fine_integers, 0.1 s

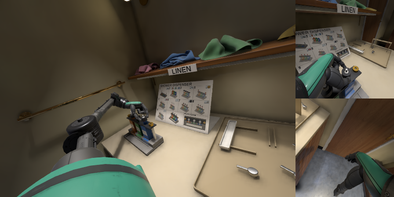R 448 -217 94, 0 0 -100, 100 1 0, 96, tips 15 -12 123, 21 106 124, 4 106 125, -13 107 122, -28 104 102. L 323 666 169, 4 -62 -78, -99 10 -13, 17, tips 15 -25 124, 16 -69 125, 6 -45 63, -10 -43 56, -22 -42 51. Base. Head 67 9. Camera 176 86 439, 32 91 -27, 88 -39 -27
44801,-21700,9358,-22113,-22308,-7,9600,1495,-1203,12307,2111,10565,12424,396,10633,12532,-1254,10668,12163,-2814,10436,10223,32332,66592,16875,17275,-19994,7350,1735,1523,-2466,12435,1554,-6906,12531,625,-4495,6295,-984,-4321,5612,-2203,-4173,5111,0,0,0,11689,1657

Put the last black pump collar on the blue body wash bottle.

44804,-21699,9353,-22111,-22306,-5,9600,1492,-1200,12307,2113,10562,12425,393,10631,12533,-1256,10666,12164,-2815,10434,10224,32346,66593,16828,17271,-19998,7354,1475,1523,-2516,12432,1547,-6804,12477,622,-4495,6351,-990,-4334,5579,-2147,-4132,5097,2,13,0,11678,1663
